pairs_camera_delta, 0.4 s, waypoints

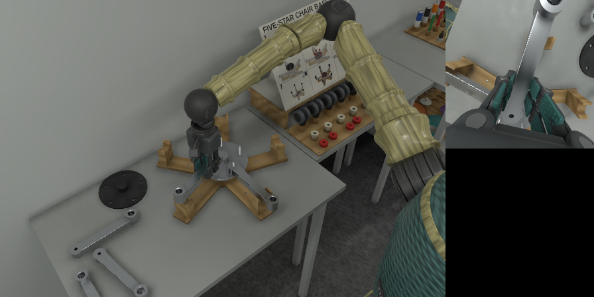R -48 54 1221, 3 71 71, -82 -38 42, 29. Camera 1033, -4 -70 -71

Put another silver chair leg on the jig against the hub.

position x=-24 y=+5 z=+0 rotation rx=-0.7 ry=-0.1 rz=+0.1 grip=-11
